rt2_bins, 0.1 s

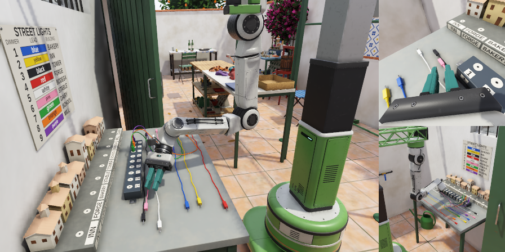R 730 224 50, 37 73 -57, 90 -45 0, 19. Base. Camera 681 929 562, -12 -92 -38, -99 15 -3

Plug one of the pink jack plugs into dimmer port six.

0 131 135 126 128 128 128 190 128 128 128
